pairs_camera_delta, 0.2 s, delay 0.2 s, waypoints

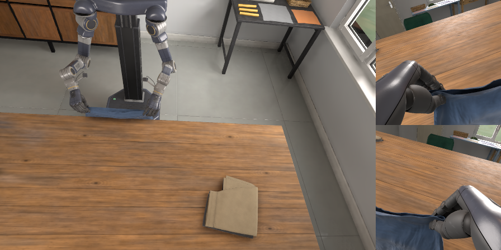R -602 -90 1453, 37 66 66, 5 69 -72, 0, tips 17 39 125, 21 53 126, 4 48 125, -12 47 122, -28 49 109. L -263 -73 1492, -52 63 58, -4 -69 72, 0, tips 14 -41 125, 22 -53 126, 2 -48 126, -13 -47 122, -28 -49 110. Base. Camera 2044, 12 -58 -81

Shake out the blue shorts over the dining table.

R: position x=-1 y=+34 z=-14 rotation rx=+2.6 ry=-0.7 rz=+1.5 thumb thumb_x=+4 thumb_y=+46 thumb_z=-28 index index_x=-3 index_y=-29 index_z=-15 middle middle_x=+1 middle_y=-13 middle_z=-8 | L: position x=+0 y=+34 z=-14 rotation rx=+2.4 ry=+0.7 rz=-0.8 grip=+1 thumb thumb_x=+7 thumb_y=-44 thumb_z=-27 index index_x=-3 index_y=+27 index_z=-14 middle middle_x=+3 middle_y=+14 middle_z=-8 ring ring_x=+0 ring_y=+0 ring_z=+0 | base forward=+0 left=+0 turn_left=+0.0
